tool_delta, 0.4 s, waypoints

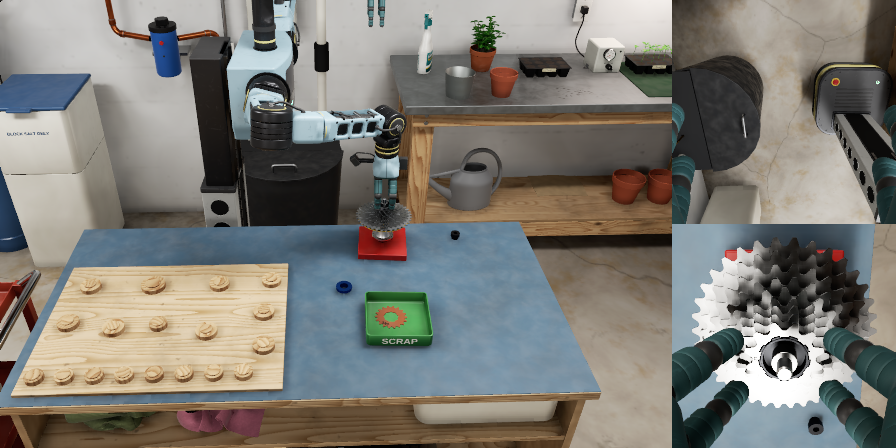R 128 874 1373, 0 100 0, 5 0 100, 45, tips 19 -31 131, 19 31 131, -19 30 131, -19 -31 131. L 137 633 2153, 0 100 0, -1 0 -100, 112, tips 19 66 131, 19 -66 131, -19 -66 131, -19 66 131. Base. Camera 1031, 0 57 82, 100 0 0

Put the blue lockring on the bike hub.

R516469474500501485501t500500500i500500500m500500500r500500500 L500500500
